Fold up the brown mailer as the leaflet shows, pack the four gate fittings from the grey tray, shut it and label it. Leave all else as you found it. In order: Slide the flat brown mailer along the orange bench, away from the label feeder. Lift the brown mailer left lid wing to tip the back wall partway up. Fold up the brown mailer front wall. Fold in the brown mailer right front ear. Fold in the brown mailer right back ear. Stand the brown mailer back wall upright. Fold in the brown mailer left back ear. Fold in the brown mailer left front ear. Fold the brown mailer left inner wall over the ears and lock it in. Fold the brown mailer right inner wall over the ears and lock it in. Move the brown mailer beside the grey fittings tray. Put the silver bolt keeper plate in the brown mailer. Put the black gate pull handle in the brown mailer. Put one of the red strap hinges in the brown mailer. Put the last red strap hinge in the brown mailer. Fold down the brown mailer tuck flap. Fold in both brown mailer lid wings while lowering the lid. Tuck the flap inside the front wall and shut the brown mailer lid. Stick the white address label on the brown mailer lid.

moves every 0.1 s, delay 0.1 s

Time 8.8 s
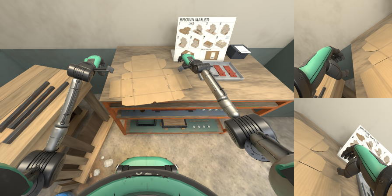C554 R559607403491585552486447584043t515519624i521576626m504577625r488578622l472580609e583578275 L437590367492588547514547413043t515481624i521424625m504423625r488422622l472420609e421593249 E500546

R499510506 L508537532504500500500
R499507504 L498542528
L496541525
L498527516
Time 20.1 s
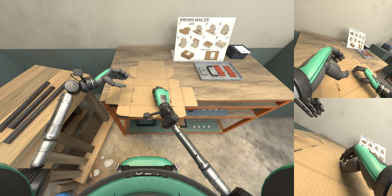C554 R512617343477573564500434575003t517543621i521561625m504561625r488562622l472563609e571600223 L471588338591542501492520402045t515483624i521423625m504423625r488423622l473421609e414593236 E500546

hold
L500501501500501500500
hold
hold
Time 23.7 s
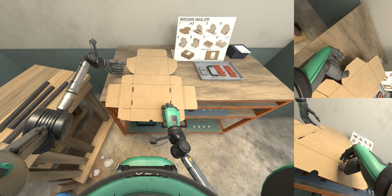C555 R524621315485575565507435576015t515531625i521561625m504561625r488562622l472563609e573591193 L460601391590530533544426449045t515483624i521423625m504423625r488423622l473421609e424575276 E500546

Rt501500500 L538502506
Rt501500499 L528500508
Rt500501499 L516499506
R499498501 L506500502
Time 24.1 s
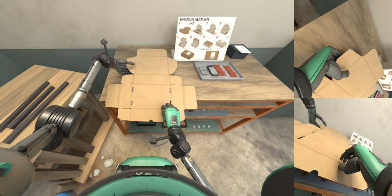C555 R524621315485575565507435576014t515532625i521561625m504561625r488562622l472563609e573591193 L474602393589530533544425450045t515483624i521423625m504423625r488423622l473421609e430575279 E500546

R499493501
R499486503
R499480506
R496478513
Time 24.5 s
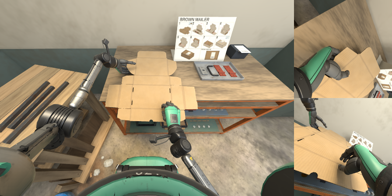C555 R524617316485575565507435576013t515533624i521561625m504561625r488562622l472563609e574592193 L475602393589530534544425450045t515483624i521423625m504423625r488423622l473421609e432575279 E500546

R492481523
R488485534
R486489541e492517546
R485493542e490514546 L500500503
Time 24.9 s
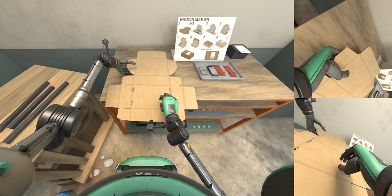C555 R521611324485575565507435576013t515533624i521561625m504561625r488562622l472563609e574596203 L475602393589530534544425450045t515483624i521423625m504423625r488423622l473421609e432575279 E500546

R486497538e489510541 L500500506
R489505528e493505529 L500499510i500501501
R495516514e501502517 L500499513
R499520506e505500507 L501498511
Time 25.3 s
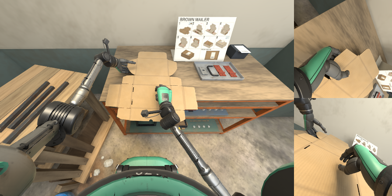C555 R515611340485575565507436576013t515533624i521561625m504561625r488562622l472563609e570600220 L474602396589530533543425450045t515483624i521423626m504423625r488423622l473421609e433573281 E500546

R501517504 L501500506
R500512507
R500511511 Li500501499
R501513510t499492502
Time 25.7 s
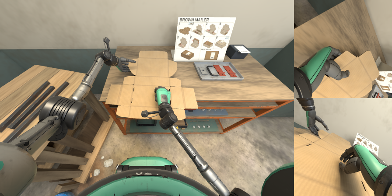C554 R515616342485574565507435576006t516540622i521561625m504561625r488562622l472563609e570601223 L475602399589530533543425450045t515483624i521423626m504423625r488423622l473421609e435570285 E500546

R501518503t498489503e500500501
R501519497t497486504e503499498
R501516497499500500500t497482505 L500499500
Rt496475507 Li500503500
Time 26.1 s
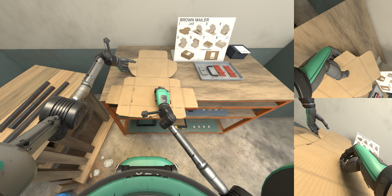C554 R515619344485574566508435575000t518549619i521561625m504561625r488562622l472563609e570601224 L475602399589530534544425450046t515483624i521422625m504423625r488423622l473421609e435570285 E500546

Rt495470508
Rt494467508 Li500504500
Rt494464508 L500499500501501500500
R501514500t494461507 L503490492505506502500i500505499
R501516500t494458506 L505480483510513505500
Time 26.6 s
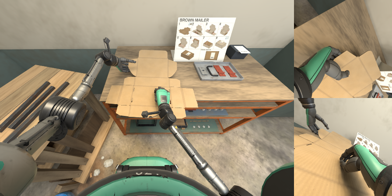C554 R515618344484573566508434575000t517548620i521561625m504561625r488562622l472563609e571601224 L475602398590530533543425450045t515483624i521422626m504423625r488423622l473421609e435570285 E500546

Rt493455505 L504471475516518507500i500505499
R501517500t493453505 L501468470519521507500
Rt493452505 L499469466521521506500i500505500e471514477
Rt494452505 L497472462522522505500
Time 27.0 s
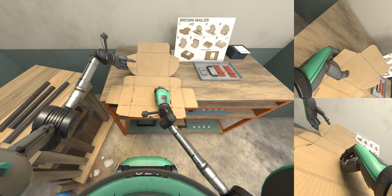C554 R515618344484573566508434575000t517547620i521561625m504561625r488562622l472563609e570601224 L476592389593532520536441428045t515483624i521423625m504423625r488423622l473421609e428576278 E500546

L497477457523521505500
L496482452523519504500
L496489447524517503500
L495496445525515503500
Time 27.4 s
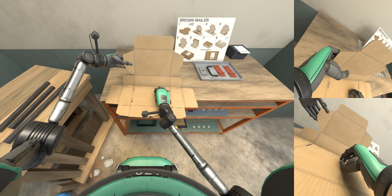C554 R515618344484573566508434575000t517546620i521561625m504561625r488562622l472563609e570601224 L474582371593536505517469406044t515483624i521425625m504423625r488422622l473421609e416582266 E500546

Rt494452505 L495505444525515502500i500501500
L495513445524514502500
L495522448524514502500i500499500
L495526454522513502500i500498500r500503499
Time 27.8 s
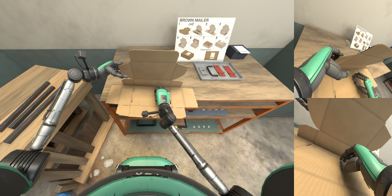C554 R515618344484573566508434575000t517546620i521561625m504561625r488562622l472563609e570601225 L473583348592540500498504400043t515483624i521426625m504423625r487421622l473421609e409588245 E500546

L497520471515510501500i500497500
hold
Rt495452505 L500502501r500503500
hold
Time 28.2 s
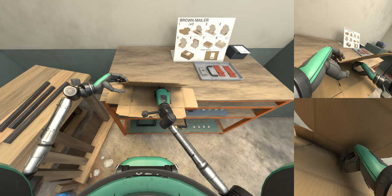C554 R515618344484573566508434575000t517546620i521561625m504561625r488562622l472563609e570601225 L471590335591542498486526404045t515483624i521424625m504423625r487422621l473421609e411592232 E500546

Lr500503500
hold
hold
L501503503
L501503504
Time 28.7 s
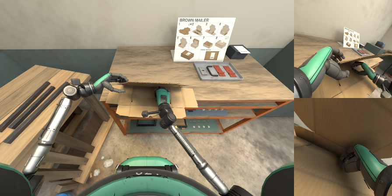C554 R515618344484573567508434575001t517546621i521561625m504561625r488562622l472563609e570601225 L471590335591542497486525404045t515483624i521423625m504423625r487423621l473421609e411592232 E500546

hold
hold
hold
L503490524489494499500r500500501
L505479546478488498500
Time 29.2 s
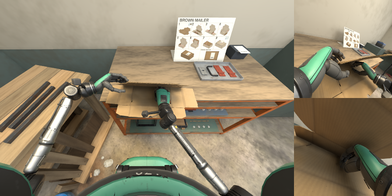C554 R515618344484573567508434574001t517545621i521561625m504561625r488562622l472563609e570601225 L471590335591542497486525404045t515483624i521423625m504423625r487424621l473421609e411592233 E500546

L506475562473485497500e499484557
L506484564472485498500e509483559
L506493565472484497500r500500499
L505501565472484497500
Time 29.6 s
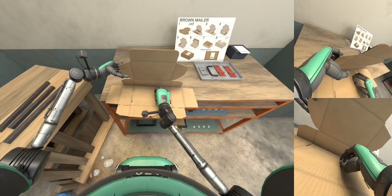C554 R515618344484573567508434574001t517545621i521561625m504561625r488562622l472563609e570601225 L473582355593538499502493400045t515483624i521423625m504423625r487424622l473421609e411586252 E500546

L505511559474482496500
L503517553476481497500r500499500
L490518541481483497500
L475514530486486498500
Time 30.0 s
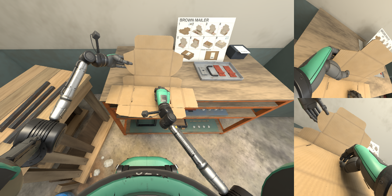C554 R515618344484573567508434575001t517545621i521561625m504561625r488562622l472563609e570601225 L475585378594534508522459412045t515483624i521423625m504423625r487423621l473421609e419579271 E500546

L458510512495492500500
L453506495503498503500
R501517499t494453504 L464507471513503507500
R501514501 L482507451521506511500
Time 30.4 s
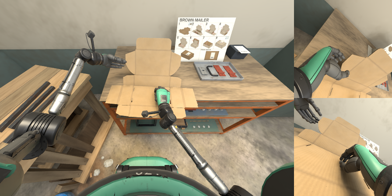C554 R515618344484573567508434575001t517545621i521561625m504561625r488562622l472563609e570601225 L461589384593534516532451419045t515483624i521423625m504423625r487423621l473421609e417576273 E500546

R501507503 L495509438525507513500
R501500505 L498507435527508513500
R501493505 L499508434527508513500
R501487504497499498500 L499508433527509513500
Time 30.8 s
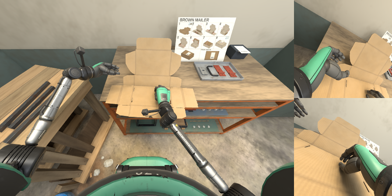C554 R515616345484574566508434575010t516536623i521561625m504561625r488562622l472563609e571601226 L456591362587544521531484406045t515483624i521423625m504423625r487423621l473421609e406585247 E500546

R501488503490494496500t495469501 L500507432527509513500
R501492503482489494500t496479500 L500507433527509513500
R501496502479485492500t498490499 L502508439526508512500
R500497501479485492500t499500500 L503509446524507511500e521501439
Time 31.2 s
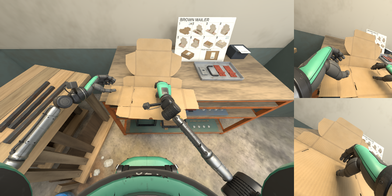C554 R515610347483582555500444583038t513508626i521561625m504561625r488562622l472563609e578598235 L455594335581551529519524405045t515483624i521423625m504423625r487423621l473421609e398582217 E500546

R499496502480485492500t501517500 L510510455523508513500e546519446
R499495502479484492500t503525499 L522511463523509515500
R499495503481482493500t503523498 L533513470524510517500
R500499498505503502500t502514498 L501498498501501501500 B500500500
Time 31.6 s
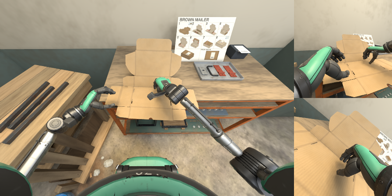C555 R515610346486595527476471592028t513518626i521561625m504561625r488562622l472563609e587591251 L457597318575555537505551414045t515483624i521423625m504423625r487423621l473421609e408584197 E500546

hold
Rt500503500
hold
hold
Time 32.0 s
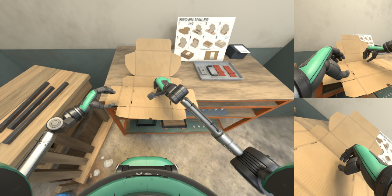C554 R515610346485594531478466592014t515532624i521561625m504561625r488562622l472563609e587592250 L457597318574555537504552415045t515483624i521423625m504423625r487423621l473421609e407584198 E500546

E503500
R500500499 E517499
E543498
E576496
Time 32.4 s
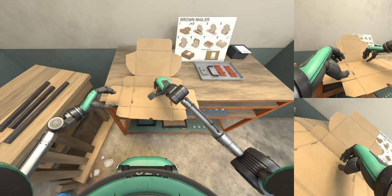C554 R516610346485594531480466592013t515533625i521561625m504561625r488562622l472563609e587592249 L459597319575555536503552415045t515483624i521423625m504423625r487423621l473421609e407584199 E501546

E609494
E636493
E655492
E664492
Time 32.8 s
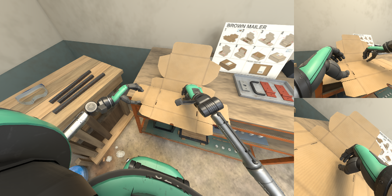C553 R557611333497594535514466593013t515533625i521561625m504561625r488562622l472563609e589592217 L494598328583555507473552419045t515483624i521423625m504423625r487423621l473421609e403585235 E522545

E663492
E651492
E630493
E600495
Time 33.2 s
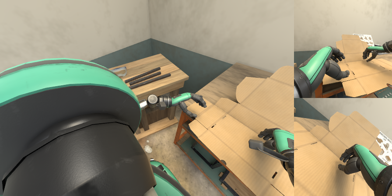C547 R610613277519594529568466565013t515533625i521561625m504561625r488562622l472563609e564595165 L557600312570555455429552453045t515483624i521423625m504423625r487423621l473421609e428587293 E559543

E564497
hold
hold
hold
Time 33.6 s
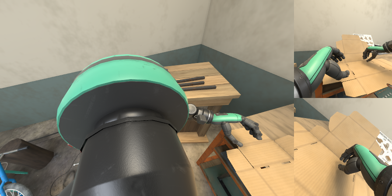C544 R621614237528594521586466538013t515533625i521561625m504561625r488562622l472563609e540596148 L583601288551555434417552480045t515483624i521423625m504423625r487423621l473421609e455588314 E579542

hold
hold
hold
R498494499503489502500
R495488498506477505500
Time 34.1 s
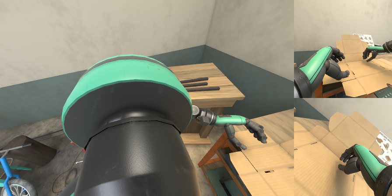C543 R621614235528594521586466537013t515533625i521561625m504561625r488562622l472563609e538596147 L584602286549555433417552481045t515483624i521423625m504423625r487423621l473421609e457588315 E580542

R494483496507471505500
R494484496508470506500
R494484497508470506500
R495483497509471506500e519474485
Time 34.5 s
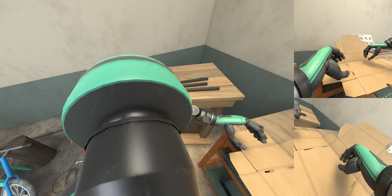C543 R618609235509593537569467565013t515533625i521561625m504561625r488562622l472563609e546586135 L584602286549555433417552481045t515483624i521423625m504423625r487423621l473421609e457588315 E580542

R496483497509471506500e516486498
R496483497509471506500
R495483499509470506500
R495483500509470505500
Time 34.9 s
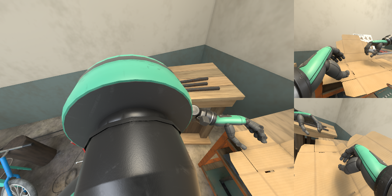C543 R615602234486588546541463583013t515533625i521561625m504561625r488562622l472563609e553578132 L584601286549555433417552481045t515483624i521423625m504423625r487423621l473421609e457588315 E580542

R495484500508470505500
R494484500508470505500
R494484500508470506500
R495485500507472505500
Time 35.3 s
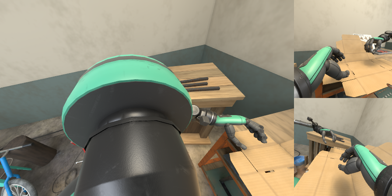C543 R611595234461581544508455589013t515533625i521561625m504561625r488562622l472563609e561578143 L584601286549555433417552481045t515483624i521423625m504423625r487423621l473421609e457588315 E580542

R497490501504482503500
hold
R499500499500499501500
R499500499
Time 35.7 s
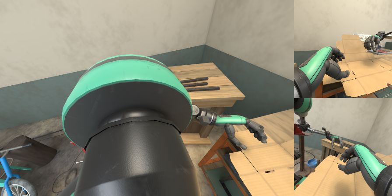C543 R610592234449577539491450586013t515533625i521561625m504561625r488562622l472563609e568575153 L584601286549555433417552481045t515483624i521423625m504423625r487423621l473421609e457588315 E580542

hold
E493500
E474501
E445503
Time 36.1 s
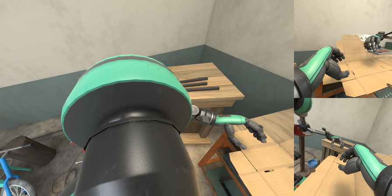C544 R610592235448576538490450586013t515533625i521561625m504561625r488562622l472563609e569575154 L583601287550555433417552480045t515483624i521423625m504423625r487423621l473421609e456588315 E579542

E411505
E380506
E355507
E339508
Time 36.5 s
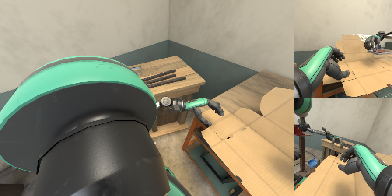C547 R600590272438576518461450577013t515533625i521561625m504561625r488562622l472563609e590573182 L557600312570555455429552453045t515483624i521423625m504423625r487423621l473421609e428587293 E559543

E334508
E340508
E356507
E382506
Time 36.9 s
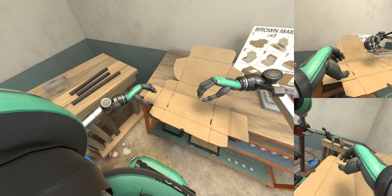C553 R552588323440576476422450537013t515533625i521561625m504561625r488562622l472563609e599571246 L493598328583555508473552419045t515483624i521423625m504423625r487423621l473421609e403584234 E521545

E415505
E450503
hold
hold
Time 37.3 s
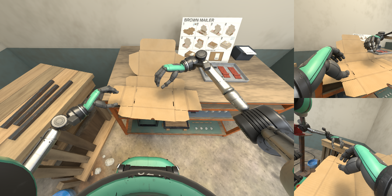C554 R516588335452576457414450508013t515533625i521561625m504561625r488562622l472563609e586570279 L459597319575555536503552415045t515483624i521423625m504423625r487423621l473421609e407584200 E501546

hold
hold
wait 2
R510507502504506496500t500496500i500503500m500504501r500503500l500504500 L514502514503508507500t500496500i500504500m500504500r500504500l500504500
R520514505507512492500t500490500i500509500m500509501r500509500l500509500 L528504528506516515500t500491500i500509500m500510500r500509500l500509500
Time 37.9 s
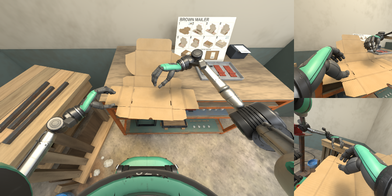C554 R514588335453576456414450506013t515533625i521561625m504561625r488562622l472563609e585570280 L457597318575555537504552415045t515483624i521423625m504423625r487423621l473421609e407584198 E500546

R527518507509516491500t500485500i500514500m500514500r500510500l499514500 L536504537508521520500t500488500i500512500m500512500r500512500l500512500
R526518507509516491500t500487500i500512500m500512500r500511500l500512500 L537505537508521520500t500489500i500512500m500512500r500512500l500512500
R526518506509516491500r500508500 L537505536508521520500t500494500i500505500m500506500r500505500l500505500
R525518505509516490500i500503500m500503500e527497475 L537506533508521520500t500496500i500504500m500504500r500504500l500504500
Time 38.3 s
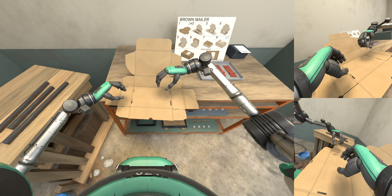C555 R523594338455585474411459518039t515520625i521574625m504574625r488572622l471576609e596572272 L470599330568569524471556423022t515472624i521435625m504435626r487434622l472433609e402586222 E500546

R525517505509516491500l501501500 L539509527508522520500t500501500i500501500m500501500
R525517506510516491500 L540512521508522520500t500493498i500506499m500503499
R525518506510516491500 L541515516508522520500t500498500i500501500m500501500
R524518506509516491500 L541517513508521519500t500494498i500503499m500502499
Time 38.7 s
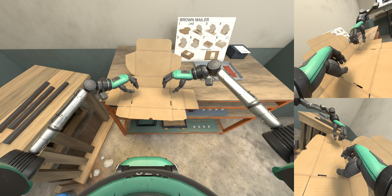C554 R533602341463593494412467533045t515517625i521577625m504577625r488577622l473579609e606571262 L485604342553583514435551443015t515469624i521439625m504439625r487438622l473436609e408586248 E500546

R521519505508514491500 L538518510508519517500t500501500i500498500m500499500
R517519505506511493500 L531518507507515514500t500501500
R510520503504507496500 L518519504504509509500
R504520501 L507520502t500502501
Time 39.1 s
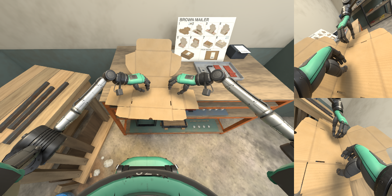C554 R542610345475596511416472547045t515516625i521577625m504577625r488577622l473579609e611569255 L499611346535593510413537468011t515466623i521440625m504439625r487438622l473437609e418583264 E500546

R500517502501500499500 L500518502
R499513505500498500500 L499513503500498500500
R499512510500497500500 L499511506500497500500t499502501
R498512514499497500500t498501500 L500510510500497500500t498504501
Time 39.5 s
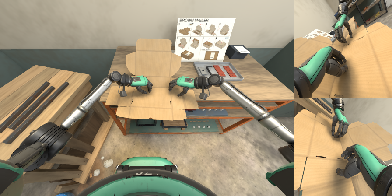C554 R544614347476596514417473548045t516516625i521577625m504577625r488577622l473579609e611571256 L500617348532594511411534470010t516464623i521439625m504439625r487438622l473437609e421584267 E500546

R498512518500497500500 L501510512499497500500t497505502
R498510518500496501500t493503500 L501510513499497500500t495507502
R499504515t491502500 L500512511500497500500t494509503
R499496511t489501500 L499515509500497500500t493512503
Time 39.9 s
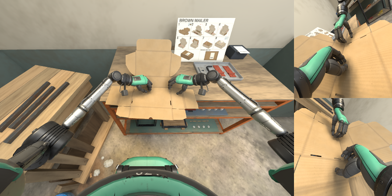C554 R543615352477597512414474545044t521517624i521577625m504577625r488577622l473579609e607572261 L500617351532594512412534467006t519460622i521439625m504439625r487438622l473437609e423583268 E500546

R499485503502499502500t490499500 L499515506t491514503
R498475492503501504500t497499500 Lt490518504
R496477468505505508500t503499500e528490464 Lt488521505
R493483448507508512500t504499500 L499512501t487524505
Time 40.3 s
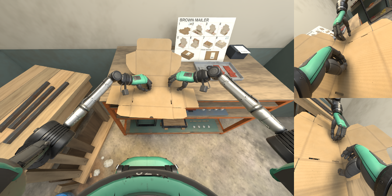C554 R542609352475596513415471544043t510518624i521577625m504577625r488577622l473579609e607571260 L500618352533594513413535465002t520456621i521439625m504439625r487438622l473437609e423583268 E500546

R491490439508509514500 Lt487526505
R489492442509509514500e531470443 Lt486528505
R485497448509508515500 Lt486529504
R480504454510507515500 Lt486531504
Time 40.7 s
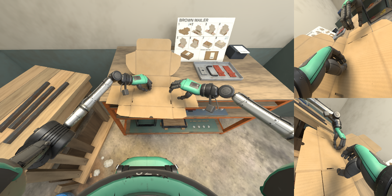C554 R539603331461588528427452549044t514517624i521577625m504577625r488577622l473579609e621563238 L500617353533594513413535465004t518458621i521439625m504439625r487438622l473437609e423583268 E500546

R478511458511507516500t501500500 Lt486532503
R478517461512507516500e447557420 Lt485533503
R478523463512507515500e427553419 Lt485534503
R481531475509506511500e426541441 Lt485534503
